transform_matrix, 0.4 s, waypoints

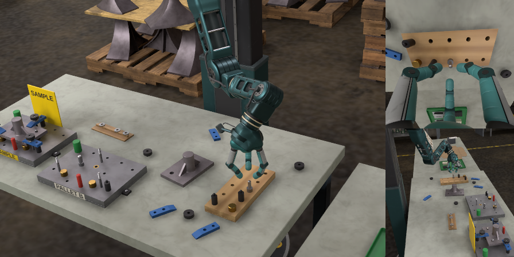R 351 325 95, 0 0 -100, -84 54 0, 34, tips 0 -26 152, 22 13 152, -22 13 152. Base. Camera 1520 1020 1080, -68 -51 -52, -56 82 -8
matrix: -0.540 -0.841 -0.003 0.351 -0.841 0.540 0.000 0.325 0.001 0.002 -1.000 0.095; gripper: 0.034; thumb: 0.000 -0.026 0.152; index: 0.022 0.013 0.152; middle: -0.022 0.013 0.152
base: 0.000 0.000 0.000

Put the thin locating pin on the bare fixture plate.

matrix: -0.542 -0.840 -0.003 0.352 -0.840 0.542 0.003 0.325 -0.001 0.005 -1.000 0.091; middle: -0.023 0.013 0.153
